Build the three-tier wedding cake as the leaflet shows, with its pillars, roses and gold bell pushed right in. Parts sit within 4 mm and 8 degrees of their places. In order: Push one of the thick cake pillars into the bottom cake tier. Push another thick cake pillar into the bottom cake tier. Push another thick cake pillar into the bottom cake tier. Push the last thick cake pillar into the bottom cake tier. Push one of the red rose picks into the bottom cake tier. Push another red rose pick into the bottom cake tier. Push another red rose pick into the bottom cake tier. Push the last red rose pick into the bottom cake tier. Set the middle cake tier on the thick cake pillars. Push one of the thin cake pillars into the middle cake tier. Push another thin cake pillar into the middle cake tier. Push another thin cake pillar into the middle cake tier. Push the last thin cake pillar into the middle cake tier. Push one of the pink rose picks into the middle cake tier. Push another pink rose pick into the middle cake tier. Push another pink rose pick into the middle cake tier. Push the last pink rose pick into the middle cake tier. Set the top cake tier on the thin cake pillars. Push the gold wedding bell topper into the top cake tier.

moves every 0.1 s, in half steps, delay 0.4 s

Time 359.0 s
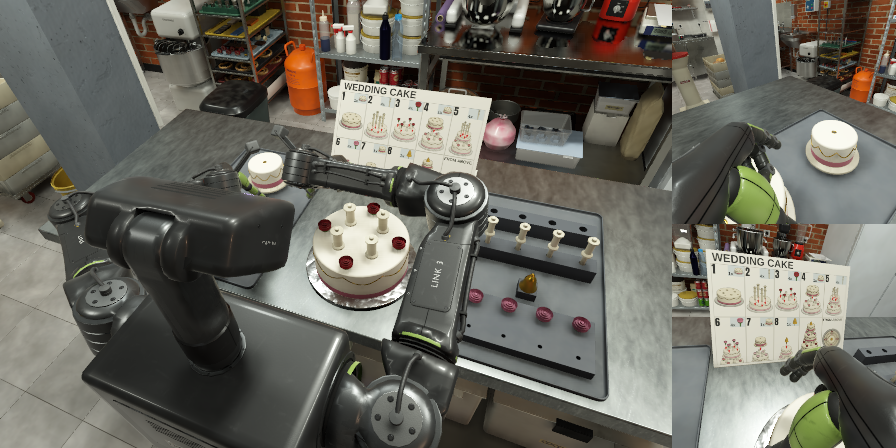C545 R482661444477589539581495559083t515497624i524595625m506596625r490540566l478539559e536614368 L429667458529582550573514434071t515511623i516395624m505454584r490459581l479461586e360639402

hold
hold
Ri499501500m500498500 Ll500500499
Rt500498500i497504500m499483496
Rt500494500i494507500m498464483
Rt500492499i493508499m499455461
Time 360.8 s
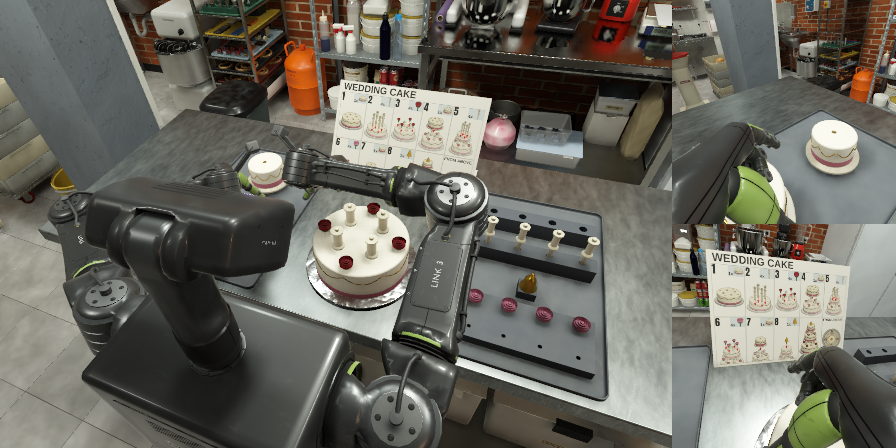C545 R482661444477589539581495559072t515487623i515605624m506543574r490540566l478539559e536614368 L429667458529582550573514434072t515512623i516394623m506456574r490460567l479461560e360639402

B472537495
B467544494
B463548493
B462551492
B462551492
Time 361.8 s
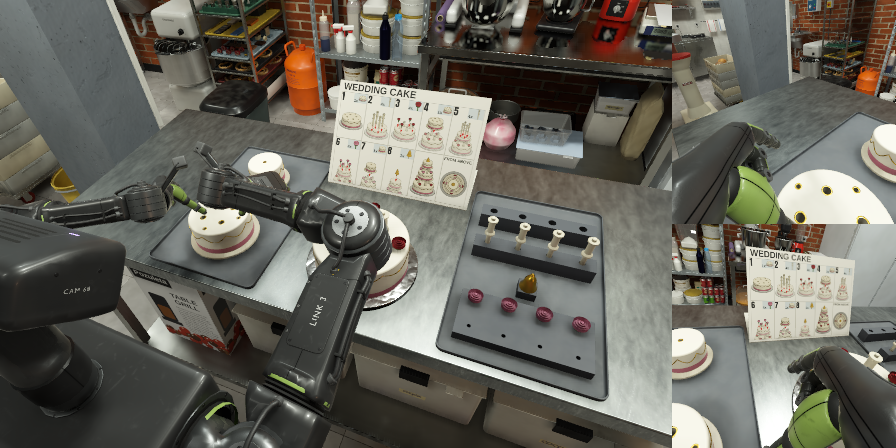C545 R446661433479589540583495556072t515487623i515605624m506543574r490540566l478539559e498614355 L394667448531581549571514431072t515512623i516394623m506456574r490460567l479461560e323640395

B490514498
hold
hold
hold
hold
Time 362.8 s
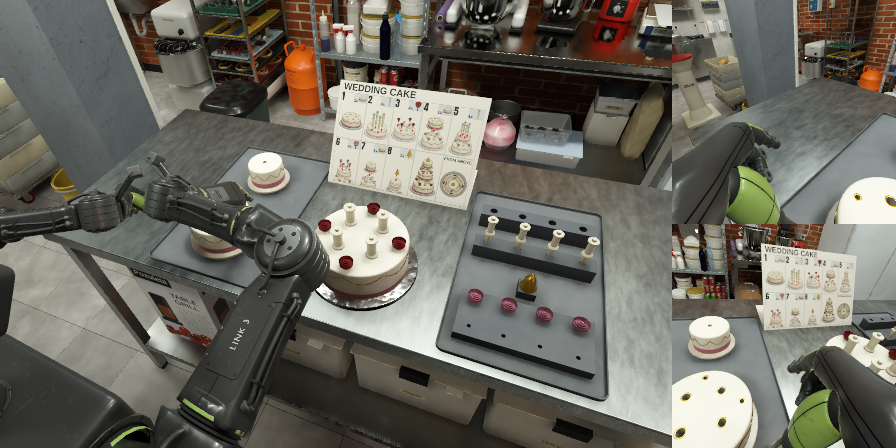C545 R424661426480589540584495554072t515487623i515605624m506543574r490540566l478539559e474614347 L372667443532582548570514430072t515512623i516394623m506456574r490460567l479461560e300640391

hold
hold
hold
hold
hold
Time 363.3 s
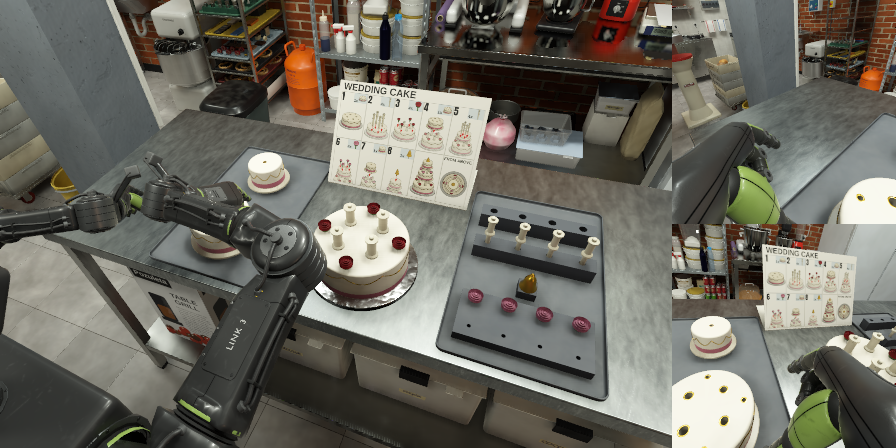C545 R424661426480589540584495554072t515487623i515605624m506543574r490540566l478539559e474614347 L372667443532582548570514430072t515512623i516394623m506456574r490460567l479461560e299640391

hold
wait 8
R500516496t500507502i500493502 L499510498t500491502i499509502
R501538493i500490502 L496526497t500484504i500517504m500500499r500500498l500500499
R502562490500502500500t500507501i500495501 L495544498t500492501i500507501m500500501r500500499
R504582489500504500500i500497500e496544511 L495560498498500501500t500488502i500513502m500500499r500499499
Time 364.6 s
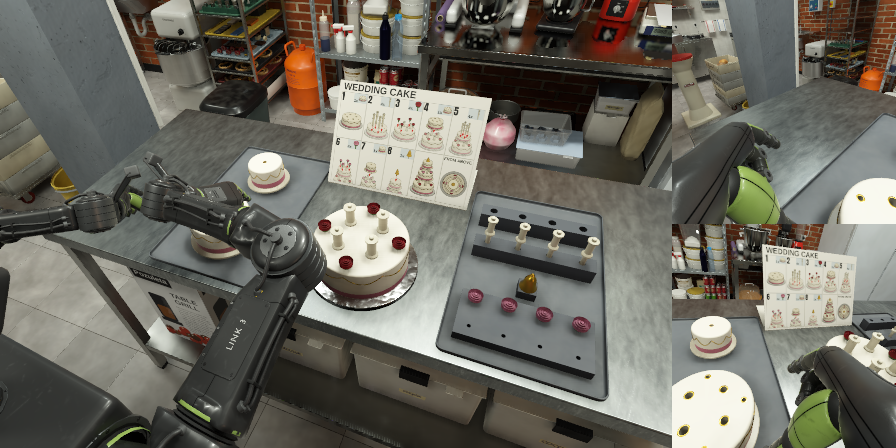C545 R423661426480589540584495554072t515487623i515605624m506543574r490540566l478539559e474614347 L372667443532582548570514430072t515512623i516394623m506456574r490460567l479461560e299640391

R502592490e495544509 L496570497t501476500i501524500m500500497r500499497l501500497
R503592492500502500500 L496572497t500501500i500501500m500500499r500500501l501500500
R503588492 L498566496t500495499i500505499m500500499r500500499l501499499
R502576495i500501500 L501552497t499516497i499482498m500500502r500500502l500500502e504516498
R501558497t500503501i500495501m500500499r500500499 L501538497t500511498e504508500
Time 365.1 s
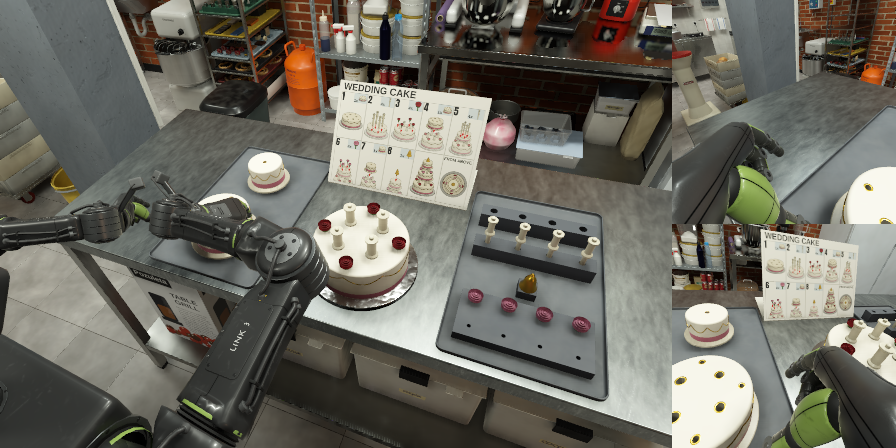C545 R424671425480589540585495553060t515494624i515597626m506543574r490540566l478539559e474621349 L371675443532582548570514430053t515500626i515407626m506456574r490460565l478461559e298643390

R501538497t499500500i500501500m500501500r500500499 L501524497
R500518496t500505500i500496500m500500499 L500512496
Rt500509501i500493501m500500497r500500497l501500498
Rt500512501i500488501
Rt500496499i500505499m500500501r500500501l500500501
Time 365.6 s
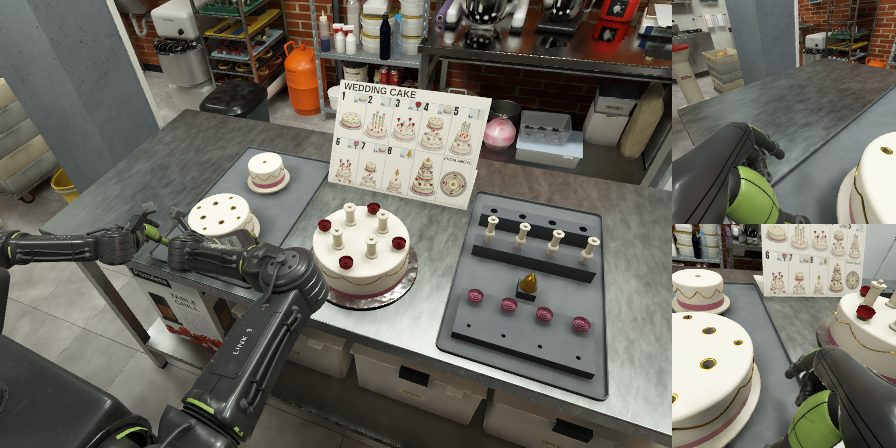C545 R424696424481590540585495552057t515497625i515595626m506543574r490540566l478539559e473633351 L370693443532582547570514430051t515498625i515408626m506457574r490460566l479461559e299649389

R502498499m500500503 L502498499
R501502506504498503500 L508502503504500498500
R498508514507494506500 L516508506506500495500
R499512521510490506500 L520514508507500492500
R500514522512488507500 L520516508507500492500
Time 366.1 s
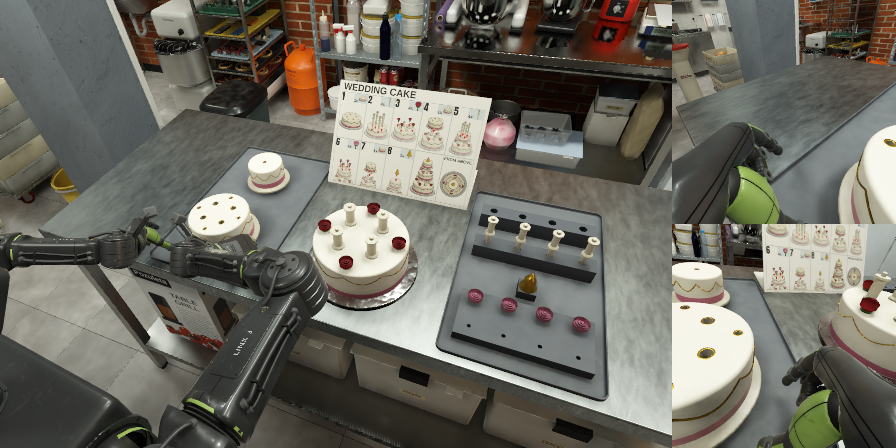C545 R424699424481590540585495552044t515506626i515587627m506543572r490540564l479539558e472635351 L370695443532582547570514429057t515502624i515404625m506456574r490460566l479461560e299649389

R500514518510490506500 L516516506506500495500
R499514512507494506500 L510512502505502497500
R498514505504496505500 L506510499
R501514502504498503500 L504512498501500497500
hold
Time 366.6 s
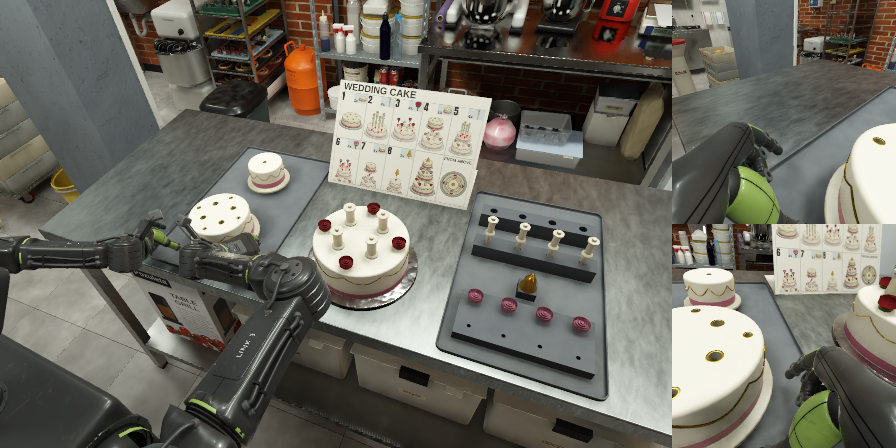C545 R423701428475587544582495556056t515498624i515595625m506543574r490540566l478539560e474638350 L373697445535579551570514430057t515502624i515404625m506456574r490460566l479461560e301652390

R500506500
hold
Rt498502501 Lt499501500
R499504498502500499500 L503500501
R498500496503500501500t498503501 L509500505
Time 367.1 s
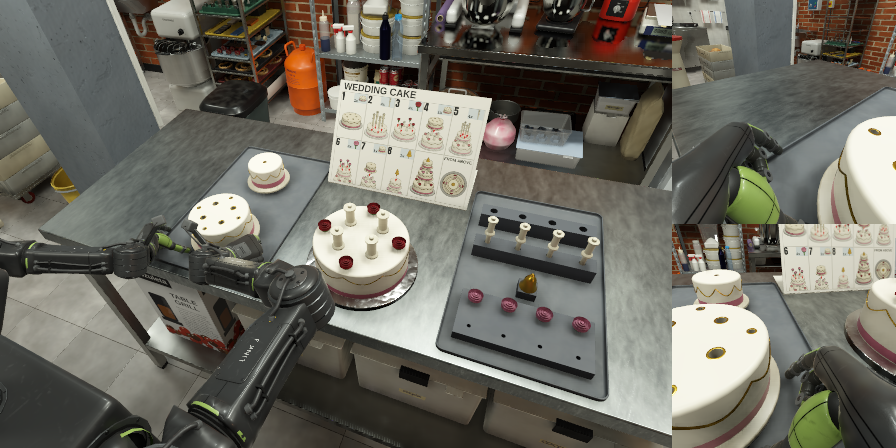C545 R423704431469583547580496560057t516497624i515596625m506543574r490540566l478539560e474641349 L375701446538576553570514430056t516502625i515404625m506456574r490460566l479461560e302654390

R498496496504500503500 L514498507t498501499
R499496498504500505500e506516495 L516498506
R503496496507500506500e508522494 L513498505
R505498496507500506500t501500500e511524490 L509498500504500498500t501500500
R503498496506500504500t501499499 L506498499507500497500t503499501
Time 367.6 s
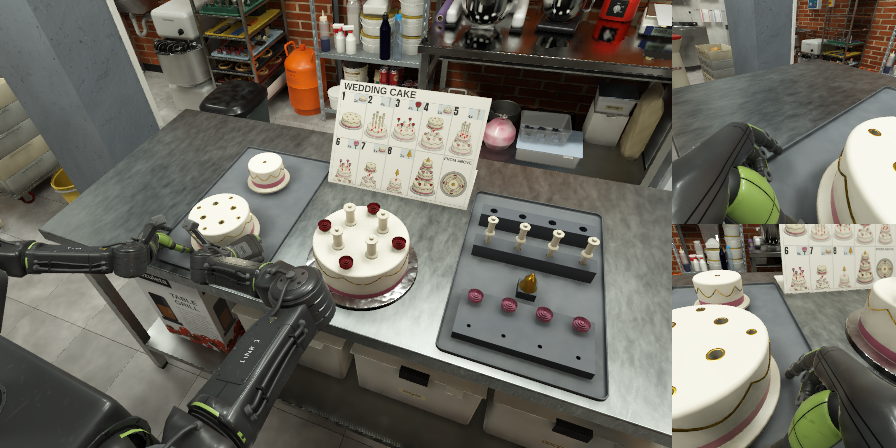C545 R423704431469583547580496560058t516497625i515596625m506543574r490540566l478539560e475642349 L375701447538576553570513430057t515502625i515404625m506456574r490460566l479461560e303654390

R501498497506500504500 L505496497510500493500t504500501
R501498497506500504500 L505492497511502490500t506500501
R503498496504500505500e506520493 L504486500509500491500t507500501
R503498496504500505500e506526490 L504480500508500494500t508501500
R503500496506500504500e505526491 L507476501508500494500t509501500
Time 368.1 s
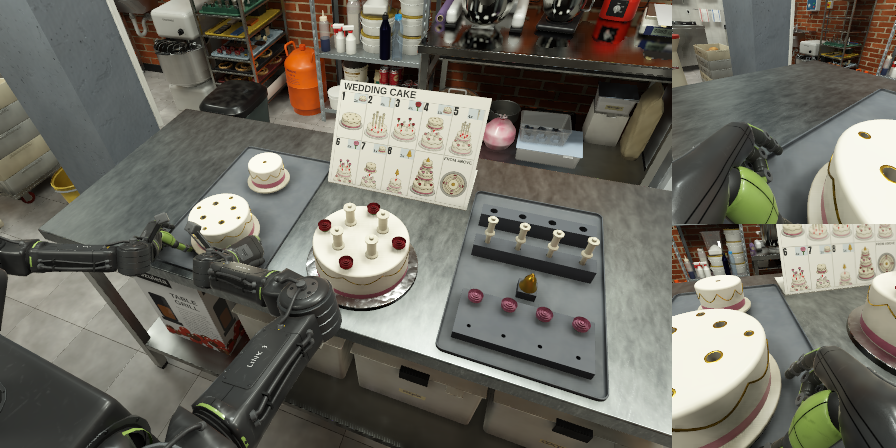C545 R422704431465579550580497560055t514499625i515596625m506543574r490540566l478539560e478646347 L378700448539575553570513430057t511502624i515404625m506456574r490460566l479461560e304655391

R503498496506500504500e502520495 L507472501506500495500t510501500
Re502516495 L504478500t511500501
L503486501t512500501
Lt512500501
Lt512500500
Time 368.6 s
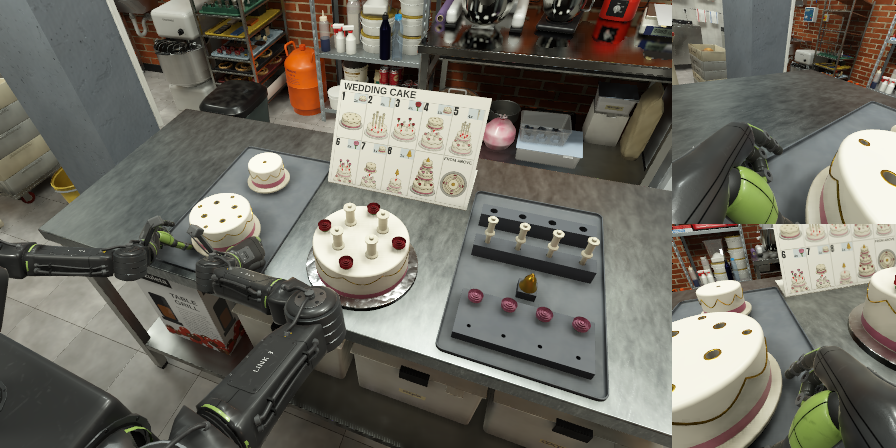C545 R423704431462575554580497560056t515498624i515596625m506543574r490540566l478539560e479651345 L378698448544568558570515430057t510502624i515404625m506456574r490460566l479461560e302655389

R502498499500502500500 Lt512499500
R503498507505508502500 L506492499501498497500
R504498518511514504500e479526503 Lt511499500
R504500518513516505500e476538500
R502498513512516506500e478544495
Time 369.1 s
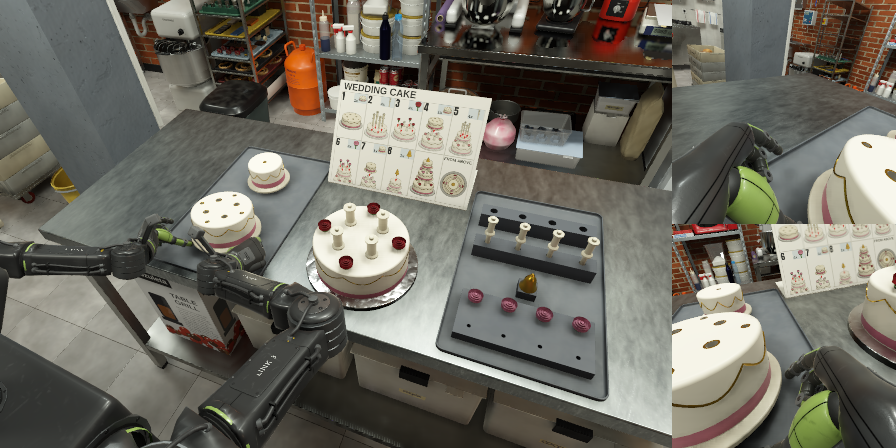C545 R423704431461574555580497560056t515498624i515596625m506543574r490540566l478539560e480653344 L378696449545567559569515430057t513503624i515404625m506456574r490460566l479461560e301654389

R500496504509508509500e489540490 L504492498t509500500
R504496498505502511500 L502492499501500497500
R505494497503498512500 L495492504499510498500
R503494496502498513500 L492494511497520499500t507501501
R501492497502500513500 L490498516497526499500e463472482
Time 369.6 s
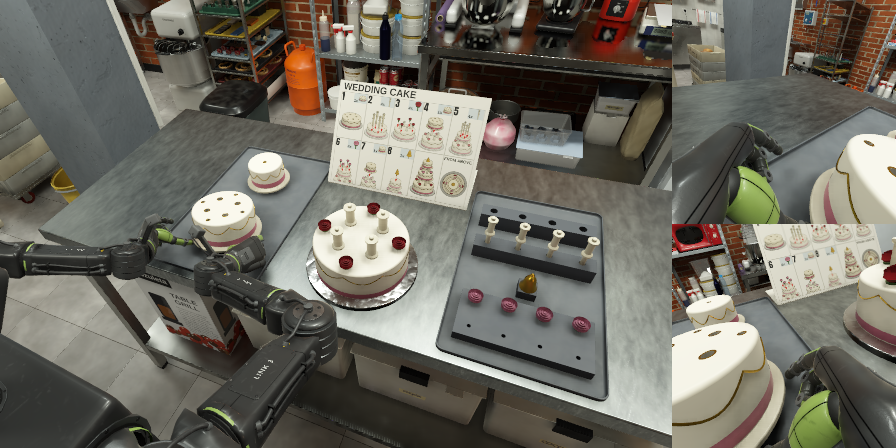C545 R423704435466568565586495550056t515498624i515596625m506543574r490540566l478539560e476660344 L378696449545567559570515430056t516502624i515404625m506456574r490460566l479461560e301655389

R501494497501502511500 L493504517495530498500t504500500
R502492499502502513500t503500501 L497510517494532501500t499499500
R504492498502500514500t505500501 L502510519496532500500t493499499
R504492498502502514500 L507510519496530500500t493500500
R502492499502502513500t507501501 L507508519496530502500t495500500
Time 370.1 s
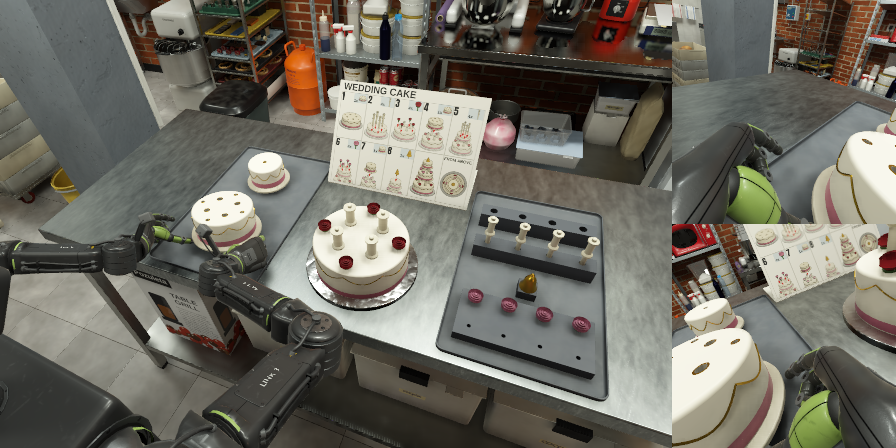C545 R423703435459563566587504550057t512498624i515596625m506543574r490540566l478539560e478663341 L377696451553568552560514421058t522504625i515404625m506456574r490460566l479461560e296651386

L509508518496532502500
R502494499500500504500t508501500 L510508517496532500500
L518504518496530500500
Rt507501500 L525500519496530502500
L529498515496532502500
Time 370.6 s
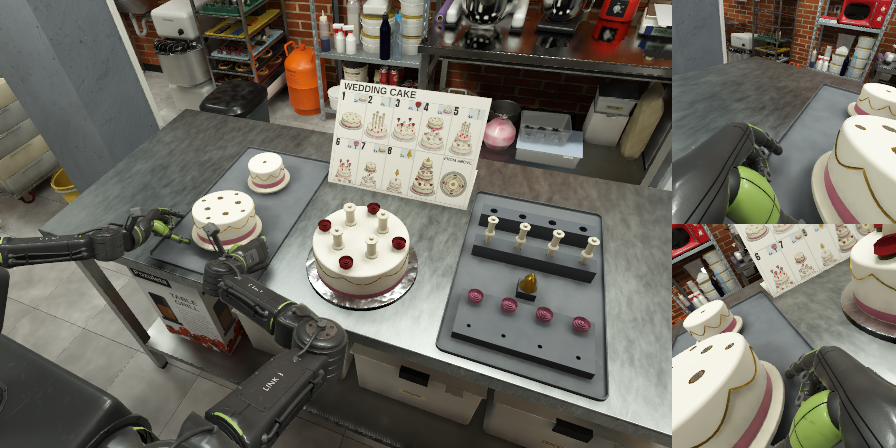C545 R424702436454557568586512549057t511497624i515596625m506543574r490540566l478539560e479665339 L378699455564570533537510408057t517502625i515404625m506456574r490460566l479461560e291647384

Rt506500500 L530498508496532500500e535454532
L529496504497528499500
L526496503498524501500
R501494497499502503500 L519496502494518501500
R501494497496502506500 L505490502484508499500e567416528
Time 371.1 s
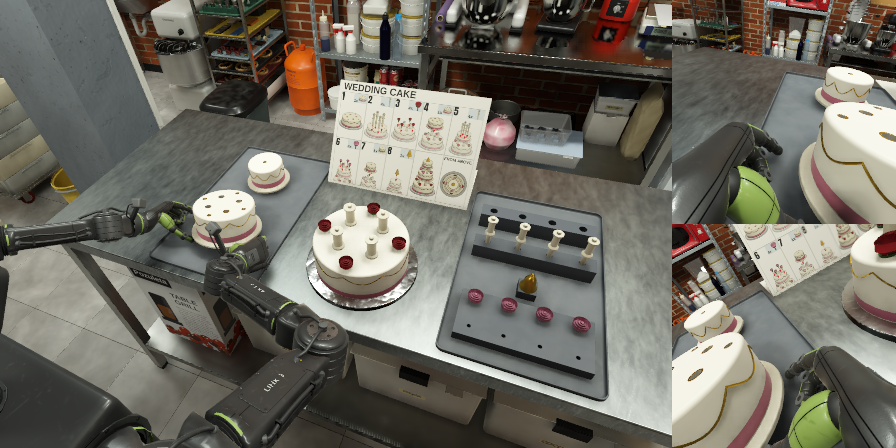C545 R424702436452556568586514549056t515498624i515596625m506543574r490540566l478539560e480665339 L383702460569572508505506400057t515502625i515404625m506456574r490460566l479461560e295643388

R501494497494500507500t504500501 L496488500479500497500e550438516
R501494497494500507500 L496490497477498498500e531470510
R501492497495502509500 L498492496476496496500e519490507
R504492498498504514500t503500500 L499492498473494495500e516496506
R505494497500506518500 L500492500473494495500t503499500e519498507
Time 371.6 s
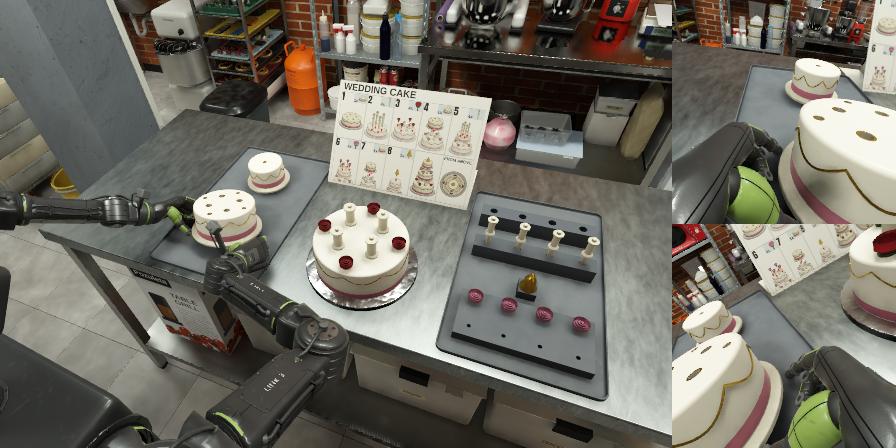C545 R424702436452556568586516548056t517498624i515596625m506543574r490540566l478539560e480665339 L389701461570570489485500401057t514503625i515404625m506456574r490460566l479461560e309625396

L502494499483496497500e513500505
Rt503500500 L502494499t504499500
R501496497501500502500
hold
Lt503498500
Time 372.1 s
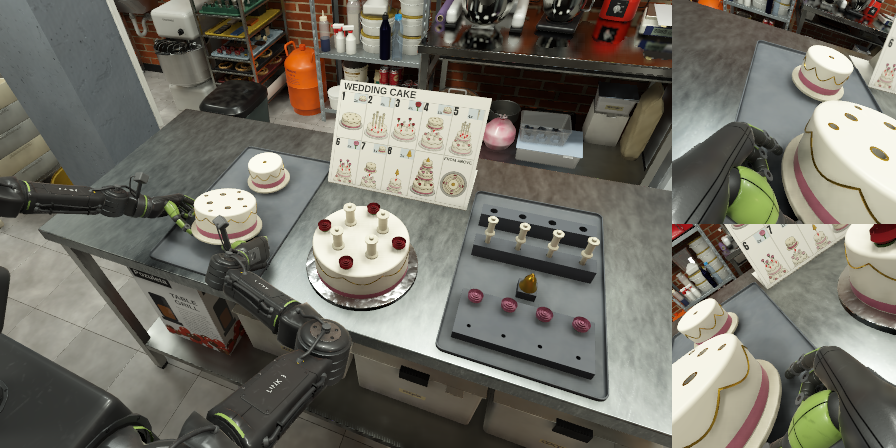C545 R424701436448552567585526546056t516498625i515596625m506543574r490540566l478539560e481666338 L389699461574563476488478403058t513503624i515404625m506456574r490460566l479461560e314621398

R500498500498498501500 L504498498501502502500
R499502507496486495500t503500500 L509502500505512506500t503498500
R496504515493476490500 L515506504508524507500
R499502516495472494500 L517504503501526497500t504498501
R497498512499474498500t503501500 L514500502495522485500
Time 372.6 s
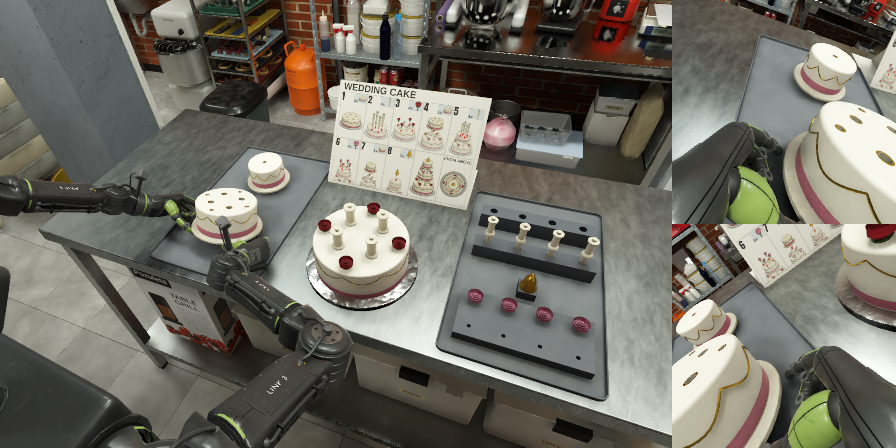C545 R424701436447551568585527546056t515498625i515596625m506543574r490540566l478539560e481666338 L389699461574562475488476404058t514503624i515404625m506456574r490460566l479461560e314621398

R500494504509486500500 L510496498494512478500t505498501
R502490499516496501500 L506494495498502477500
R498488496521500501500t502501500 L506490493500500476500i502501501
R498486496522500500500t501501500 L505486491503500474500
R496480495527500496500t499500500i503497501 L503480492509500473500t502500500i504504501
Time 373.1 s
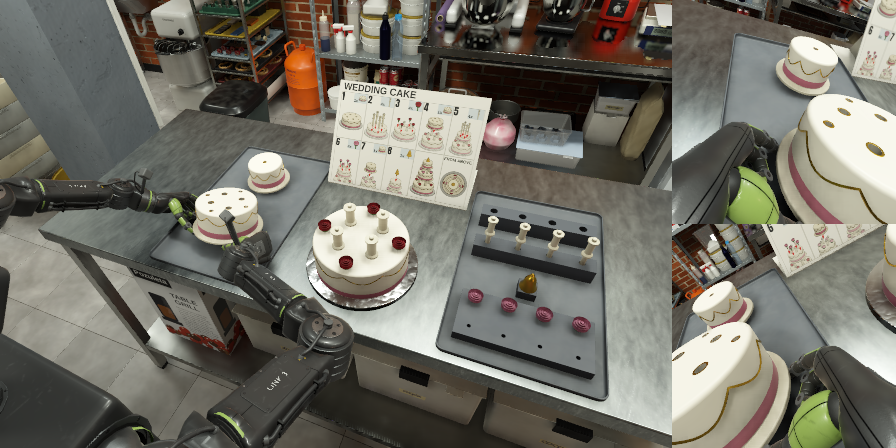C545 R423702439438556555575525561058t516497624i515596625m506543574r490540566l478539560e482662339 L391700462570562464471478407057t514502624i514404625m506456574r490460566l479461560e318627400

R496476495529500495500t498500500 L501478493514498473500
R496482495521500497500i504496501 L502482495t501501500i505506501
R496488495t499500500 L504488494504500494500
Ri504496501 Lt501500500
Li503505502
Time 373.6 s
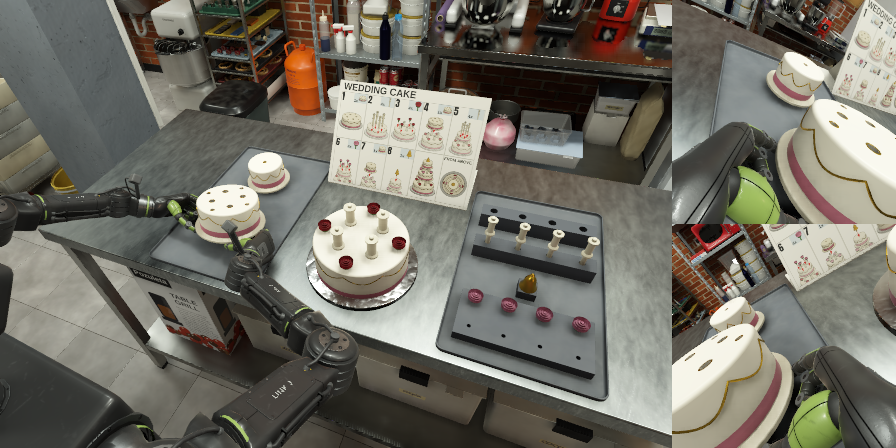C545 R424700440437546563575513565057t517498624i513598624m506543574r490540566l479539560e483669335 L392698462581546465467487406057t517501625i513401625m506456574r490460566l479461560e313637398

R496492495506498499500i504496502 L504490494502502495500
R492486493519500502500e483538484 L502484490505500482500
R489480490529502504500e472564469 L499478485509498472500
R488474488528504502500i504496501 L500472482509494473500
R489468490522506500500i504496501 L504466480508492480500t502498501i503505501
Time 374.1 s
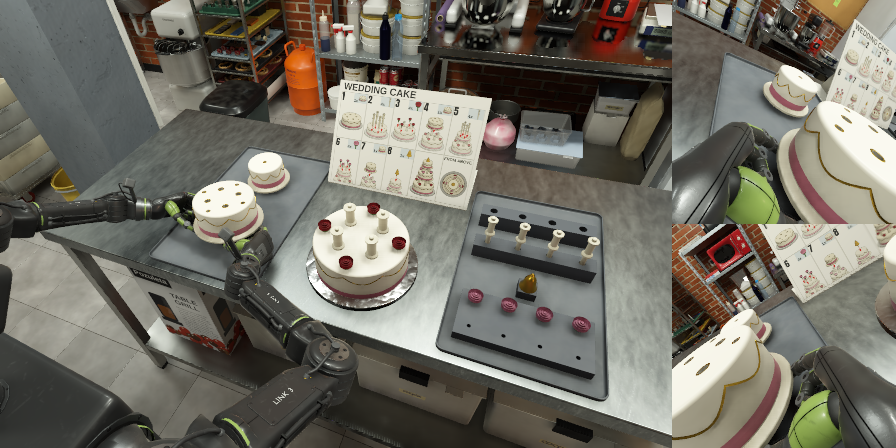C545 R423698440438542567576507565057t515498624i514596625m506543574r490540566l479539560e482672333 L391697463585542468468493406058t515503624i515403625m506456574r490460566l479461560e311639397

R487464491513508500500 L508462479506492488500
R484462490506508499500 L507464481505494496500
R487460491504502500500 L504462485502500499500t503497501
R493458490504496500500t502500501i502496501 L503460488
R504450489 L512450488t501496501i500504501
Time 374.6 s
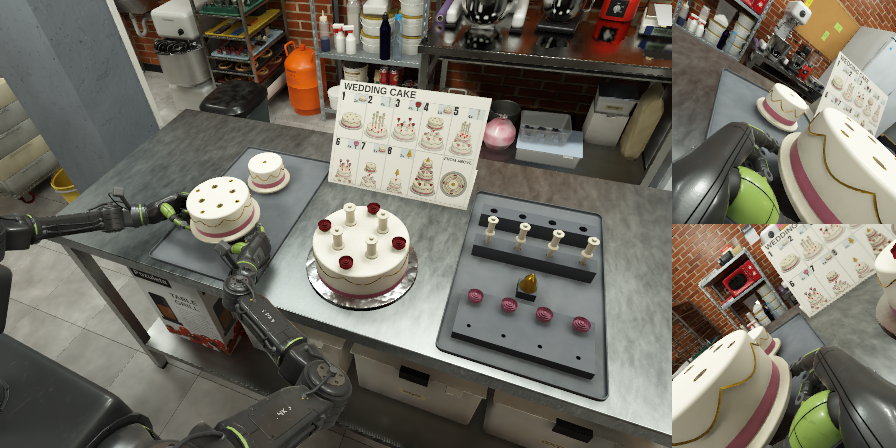C545 R422694439441528575578497563057t514498624i516596626m506543574r490540566l479539560e478683327 L391692461593528474472504404058t514504624i516405626m506456574r490460566l479461560e305645393

R516438488e516486501 L524440486t501492501i500508501m500500498r500500498l500499498
R536430483i501497500e532480493 L546432480t501487501i500513501m500500497r500500497l501500497
R555430476t501506501i500494501m500500498r500500499l500500499 L565430474t503483501i502518501m500500497r500500497l501500497
R570434471502498499500t500512501i500490501m500500497r500500497l501500497 L578434468t503488501i502513501m500500497r500500497l501499497
R577440470t501514501i501488501m500500497e564458472 L583440465t502497500i501503500m500500497r500500497l501499498
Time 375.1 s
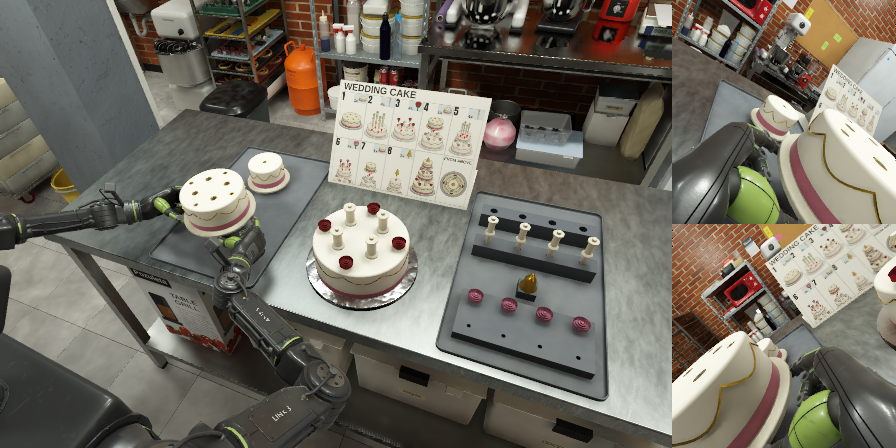C545 R421687437443526578580496560057t514497625i516596626m506543574r490540566l479539560e479682327 L390684459594527477475505403057t514503625i516406626m506456574r490460566l479461560e299641391

R578444469502498499500m500500497r500500497l501500497e563454465 L587446465t502504500i501496500m500500497r500500497l500500498
R578448469t502504500i502495501m500500497r500500497e561456460 L589450464502500499500t501507500i501494500m500500497r500500497l500500498
R580452468t501498500i502500501m500500497l500500498e556456455 L589454464t501504499i501499499m500500497r500499498
R579456467502496499500t501495499i502502500m500500497r500500497l500500498 L588458462t502503499i502500499m500500499
R581454466t501494500i502503500m500500497r500501498l500501498 L590456462t502503499m500500501r500499501l500500501
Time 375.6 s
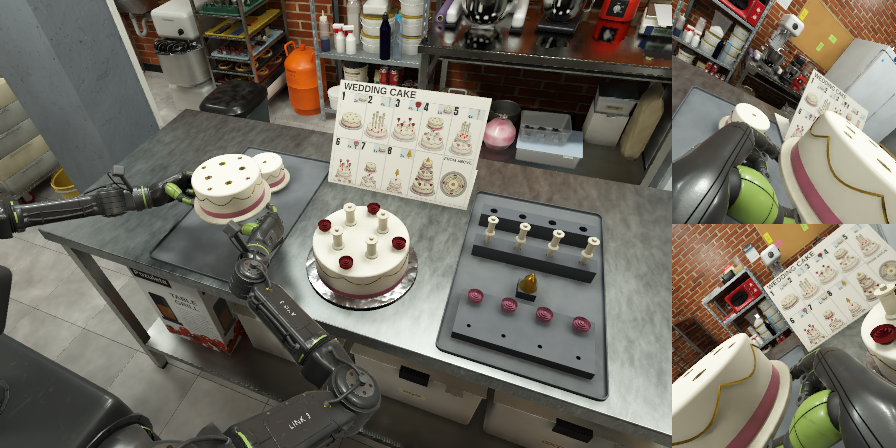C545 R438670432442526577579496561045t514506626i513589626m506544572r490540563l479539557e492675322 L406668453594526477475505403036t514488626i514418627m506456569r490460561l479460555e301636393

R584458467t501494500i502503500m500500499l500501499 L590460462502500499500t502506500i502494501m500500503r500500502l500500502
R584458467t501496500i502502500m500500501r499501501l500500501e541450447 L590460462t502506500i501494501m500500503r500500503l500500503
R584460467t501497499i502502500m500500503r499500502l500499502e539444446 L590460462m500500503r500500503
R584462467500498500500t501502500i502497501 L588460462t502496500i502506500m500500503
R584464467t501504500i502495501m500500499r500501500l500501500 L588462462i502508500l501501501e578502516
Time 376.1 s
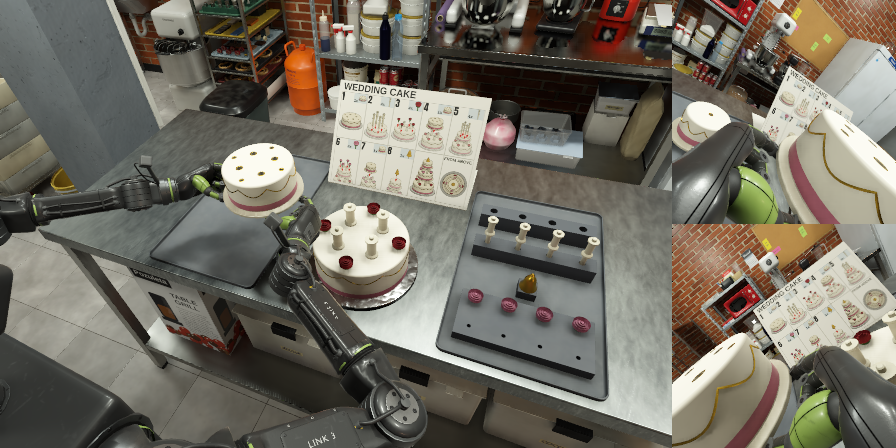C545 R460660424441526577578495562046t514505625i513590626m506544567r490540559l479540554e507664308 L429657446594526477475505403045t513494625i514413625m506456566r490459559l479460554e311637398

R584466467502498499500t501502500i502497500r500501499 L589468464502498499500t502495500i502507500e581500512
R584476467t502499500i502499500m500500499 L591474463
R585492469499498498500i502500500m500500501l501499500 L590486462t502501500i502499500
R583506469t502497500i502501500m500500502r500499501l501499501 L587502463t502499500i502502500
R571530473m500500502r500499502 L576528468r500500501
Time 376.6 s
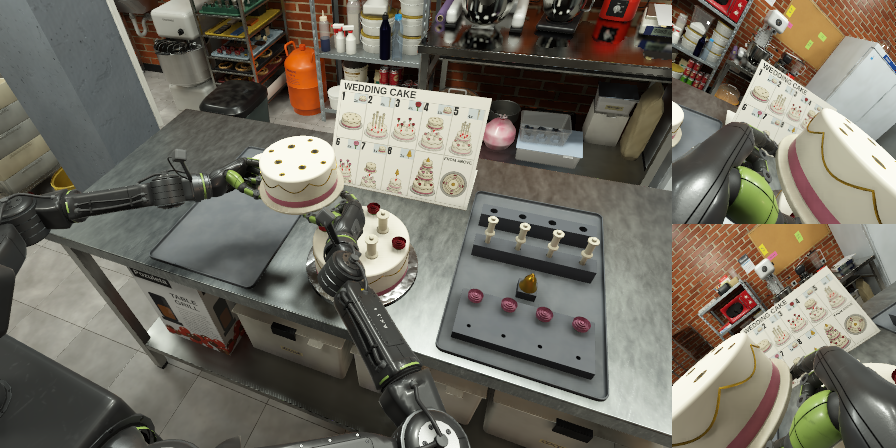C545 R481652417441526576578496562050t514502625i513593626m506544569r490541561l478540555e517650293 L450650438594526477475505403049t513497625i513409626m506456571r490459563l478460557e328639402

R556550478502498499500t501498500i502501500m500500502r500500502l500500502 L560548473t501505500i501495500
R533560485t501498500m500500502r500500502 L537558480m500500501l500500501e545552483
R514556491m500500502r500500502 L518554487t501505500i501495500e528544484
R498542496l501499501 L504540494
R495528498m500500501 L497524495
